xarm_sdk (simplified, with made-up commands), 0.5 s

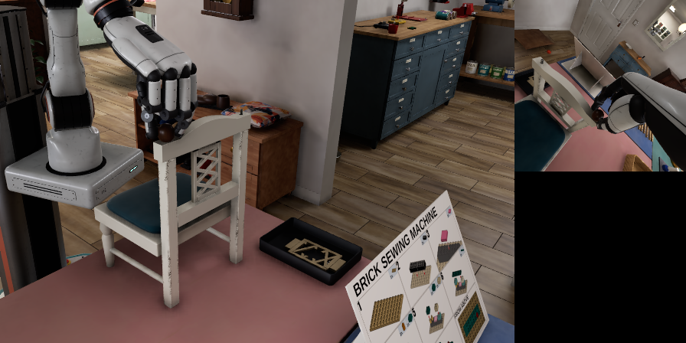R 562 -368 1144, 0 -1 -100, 99 -11 0, 2, tips 4 50 177, 37 83 178, 9 64 104, -14 58 94, -30 57 83. Base. Camera 955 -1099 1460, -26 86 -44, 95 31 5
arm.set_servo_cartesian([561.5, -367.6, 1143.9, 179.8, 0.6, 83.8])
arm.set_gripper_position(14)
arm.move_thumb(4.2, 49.8, 177.1)
arm.move_index(36.7, 83.1, 178.3)
arm.move_middle(9.0, 63.5, 104.3)
arm.move_ring(-13.8, 58.0, 94.3)
arm.move_little(-30.3, 57.2, 83.5)
base.move(0.0, 0.0, 0.0)

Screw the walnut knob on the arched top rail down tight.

arm.set_servo_cartesian([562.1, -367.1, 1143.8, 179.8, 0.5, 83.8])
arm.set_gripper_position(0)
arm.move_thumb(23.9, 50.7, 175.1)
arm.move_index(22.1, 83.9, 176.7)
arm.move_middle(9.0, 63.5, 104.2)
arm.move_ring(-13.8, 58.0, 94.5)
arm.move_little(-29.6, 57.2, 82.7)
